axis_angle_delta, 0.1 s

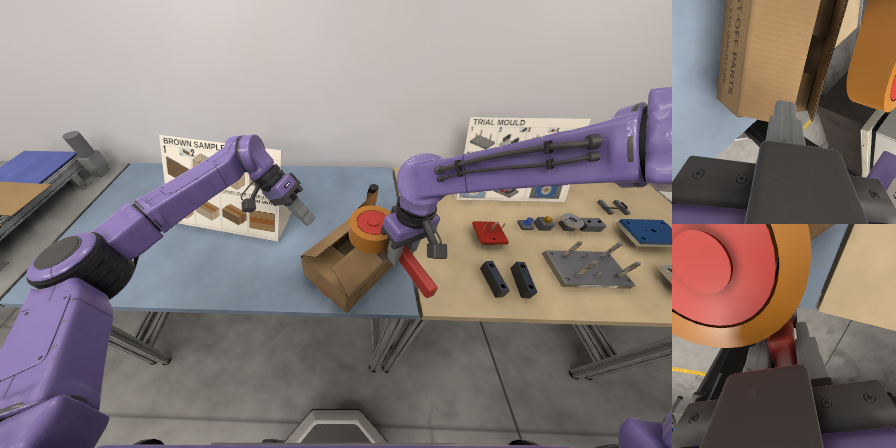R 447 -142 228, -1 0 -100, 40 -92 -1, 26. L 565 71 216, -23 -60 -77, -53 -58 61, 0. Base. Head 0 49. Camera 129 -2 692, 66 0 -75, 0 -100 0

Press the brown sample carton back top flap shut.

right position: 0.0 0.2 0.1; rotation: 0.45 -0.89 0.06 0.4; gripper: 0.0
left position: -0.1 0.2 0.1; rotation: -0.79 -0.53 0.30 0.1; gripper: 0.0
base: -0.2 0.0 -2.9
